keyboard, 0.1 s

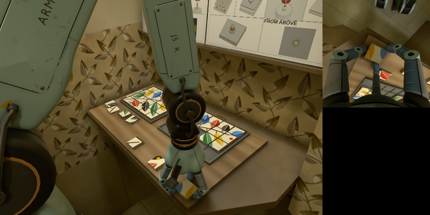R 22 465 375, 0 100 0, -61 -1 79, 54, tips 0 -35 147, 31 18 147, -29 17 146. Base. Camera 1294, -5 51 86, 100 9 0

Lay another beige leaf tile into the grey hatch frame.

> x18
